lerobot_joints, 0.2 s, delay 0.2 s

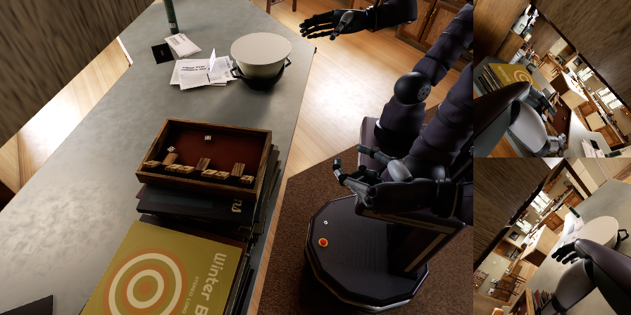R joints -33 -38 1 132 114 -29 -36, 410 -84 422, 66 73 -14, 72 -68 -17, 114, tips 15 -24 137, 21 109 141, 4 109 141, -13 110 136, -28 111 118. L joints 79 -34 -2 109 72 91 -5, 286 409 435, 66 -73 -19, -72 -68 14, 22, tips 15 -15 139, 15 -69 140, 7 -35 80, -9 -32 70, -22 -32 63. Torso joints 519. Camera 359 827 895, 23 -60 -76, -95 -29 -6
{"right_j1.pos": -32.5, "right_j2.pos": -37.7, "right_j3.pos": 0.8, "right_j4.pos": 132.4, "right_j5.pos": 113.9, "right_j6.pos": -29.1, "right_j7.pos": -36.1, "right_grip.pos": 100, "right_thumb_x.pos": 15.1, "right_thumb_y.pos": -24.4, "right_thumb_z.pos": 137.4, "right_index_x.pos": 21.1, "right_index_y.pos": 109.2, "right_index_z.pos": 140.6, "right_middle_x.pos": 3.9, "right_middle_y.pos": 109.5, "right_middle_z.pos": 140.5, "right_ring_x.pos": -12.6, "right_ring_y.pos": 110.0, "right_ring_z.pos": 135.9, "right_little_x.pos": -28.1, "right_little_y.pos": 111.1, "right_little_z.pos": 118.2, "left_j1.pos": 79.3, "left_j2.pos": -34.2, "left_j3.pos": -2.3, "left_j4.pos": 109.0, "left_j5.pos": 71.9, "left_j6.pos": 90.9, "left_j7.pos": -4.8, "left_grip.pos": 19, "left_thumb_x.pos": 15.0, "left_thumb_y.pos": -14.8, "left_thumb_z.pos": 139.4, "left_index_x.pos": 15.0, "left_index_y.pos": -68.7, "left_index_z.pos": 140.3, "left_middle_x.pos": 6.5, "left_middle_y.pos": -35.3, "left_middle_z.pos": 79.9, "left_ring_x.pos": -9.1, "left_ring_y.pos": -32.1, "left_ring_z.pos": 70.2, "left_little_x.pos": -22.2, "left_little_y.pos": -32.0, "left_little_z.pos": 63.0, "t1.pos": 519.1}

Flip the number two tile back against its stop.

{"right_j1.pos": -32.5, "right_j2.pos": -37.7, "right_j3.pos": 0.9, "right_j4.pos": 132.4, "right_j5.pos": 113.9, "right_j6.pos": -29.1, "right_j7.pos": -36.1, "right_grip.pos": 100, "right_thumb_x.pos": 15.1, "right_thumb_y.pos": -24.4, "right_thumb_z.pos": 137.4, "right_index_x.pos": 21.1, "right_index_y.pos": 109.2, "right_index_z.pos": 140.6, "right_middle_x.pos": 3.9, "right_middle_y.pos": 109.5, "right_middle_z.pos": 140.5, "right_ring_x.pos": -12.6, "right_ring_y.pos": 110.0, "right_ring_z.pos": 135.9, "right_little_x.pos": -28.1, "right_little_y.pos": 111.1, "right_little_z.pos": 118.2, "left_j1.pos": 73.2, "left_j2.pos": -22.7, "left_j3.pos": 3.9, "left_j4.pos": 97.5, "left_j5.pos": 66.1, "left_j6.pos": 95.4, "left_j7.pos": -12.2, "left_grip.pos": 20, "left_thumb_x.pos": 15.4, "left_thumb_y.pos": -15.3, "left_thumb_z.pos": 138.8, "left_index_x.pos": 14.9, "left_index_y.pos": -69.0, "left_index_z.pos": 140.4, "left_middle_x.pos": 6.5, "left_middle_y.pos": -35.4, "left_middle_z.pos": 79.9, "left_ring_x.pos": -9.1, "left_ring_y.pos": -32.1, "left_ring_z.pos": 70.4, "left_little_x.pos": -22.9, "left_little_y.pos": -31.4, "left_little_z.pos": 62.8, "t1.pos": 519.0}
